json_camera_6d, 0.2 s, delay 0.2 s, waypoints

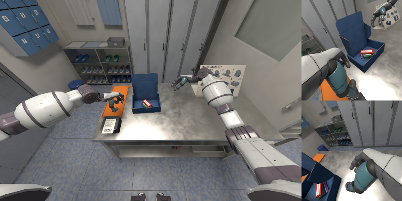R 209 -117 876, -69 64 33, -9 -53 84, 46, tips 21 24 153, 30 91 155, 6 91 154. L -233 44 761, 24 71 66, -35 70 -63, 30, tips 24 -24 133, 24 -93 135, 9 -55 93. Base. Head 0 48. Camera 1533, 0 -67 -74
{"right": {"position": [0.209, -0.117, 0.876], "rotation": [-0.714, -0.556, -0.425, -0.085, -0.533, 0.842], "gripper": 0.046, "thumb": [0.021, 0.024, 0.153], "index": [0.030, 0.091, 0.155], "middle": [0.006, 0.091, 0.154]}, "left": {"position": [-0.233, 0.044, 0.761], "rotation": [0.906, 0.078, -0.416, -0.349, 0.696, -0.628], "gripper": 0.030, "thumb": [0.024, -0.024, 0.133], "index": [0.024, -0.093, 0.135], "middle": [0.009, -0.055, 0.093]}, "base": [0.000, 0.000, 0.000], "head": [-0.001, 0.835]}

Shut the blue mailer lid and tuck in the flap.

{"right": {"position": [0.208, -0.116, 0.875], "rotation": [-0.714, -0.553, -0.430, -0.089, -0.538, 0.838], "gripper": 0.047, "thumb": [0.021, 0.025, 0.153], "index": [0.030, 0.090, 0.155], "middle": [0.006, 0.091, 0.155]}, "left": {"position": [-0.233, 0.044, 0.761], "rotation": [0.906, 0.081, -0.416, -0.351, 0.696, -0.627], "gripper": 0.036, "thumb": [0.024, -0.019, 0.142], "index": [0.024, -0.102, 0.146], "middle": [0.008, -0.056, 0.107]}, "base": [0.000, 0.000, 0.000], "head": [0.001, 0.835]}
